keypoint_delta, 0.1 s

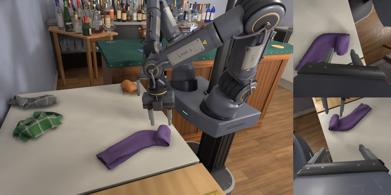R 41 413 773, 2 75 -67, -100 0 -4, 110. L 74 434 586, 17 98 -3, 97 -17 -16, 55. Base. Camera 1301, 2 49 87, 100 -4 0

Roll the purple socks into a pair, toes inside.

R500500500500500500500500500 L525499496468515506466494506 B500500500
